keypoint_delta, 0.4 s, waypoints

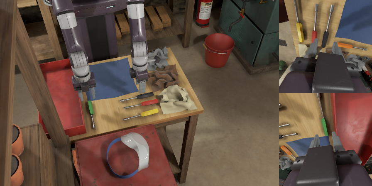R -265 978 884, 0 100 1, -97 0 -25, 44. L -22 988 951, 0 100 0, -28 0 96, 50. Base. Camera 1874, -2 74 68, 100 3 0

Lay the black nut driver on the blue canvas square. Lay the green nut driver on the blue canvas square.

R505502496501500499501501499 L503500500503500501498501499 B500500500
